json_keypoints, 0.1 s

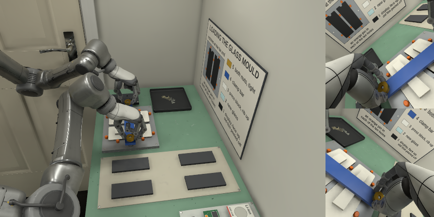R 556 130 45, 0 0 -100, 100 5 0, 18, tips 15 32 134, 26 64 134, 6 69 135, -11 46 60. L 557 349 45, 0 1 -100, -100 10 0, 18, tips 15 -31 134, 26 -68 136, 4 -63 134, -11 -45 61. Base. Camera 556 -505 611, 14 80 -58, 99 -16 2
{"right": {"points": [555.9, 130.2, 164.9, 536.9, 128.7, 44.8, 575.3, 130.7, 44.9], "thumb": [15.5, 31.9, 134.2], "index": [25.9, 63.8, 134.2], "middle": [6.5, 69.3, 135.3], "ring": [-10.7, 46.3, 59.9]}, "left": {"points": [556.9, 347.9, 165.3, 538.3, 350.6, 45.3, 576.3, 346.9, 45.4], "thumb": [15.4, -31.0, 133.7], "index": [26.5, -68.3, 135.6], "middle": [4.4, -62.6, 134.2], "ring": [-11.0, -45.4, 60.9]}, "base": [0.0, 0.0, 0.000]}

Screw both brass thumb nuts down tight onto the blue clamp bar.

{"right": {"points": [557.0, 128.3, 164.9, 545.3, 127.1, 44.9, 569.1, 128.2, 44.9], "thumb": [18.5, 64.9, 121.1], "index": [23.0, 54.1, 131.3], "middle": [6.2, 50.5, 126.4], "ring": [-10.6, 45.5, 60.5]}, "left": {"points": [557.7, 345.8, 166.5, 546.5, 347.4, 46.4, 569.6, 345.1, 46.5], "thumb": [17.4, -62.0, 121.7], "index": [22.5, -47.2, 127.6], "middle": [6.0, -51.1, 128.1], "ring": [-11.0, -46.5, 60.3]}}
